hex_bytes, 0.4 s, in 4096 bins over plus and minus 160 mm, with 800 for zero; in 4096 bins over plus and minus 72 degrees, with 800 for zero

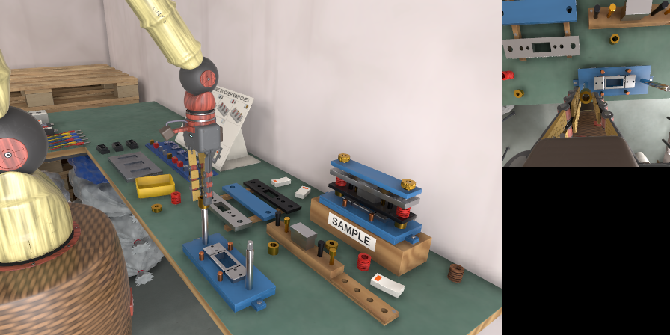R -106 409 816, 1 100 0, 55 0 -83, 25. Base. Camera 570, 1 38 92, 100 -2 0

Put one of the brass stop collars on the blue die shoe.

7F87F994C800800800DF9800800800
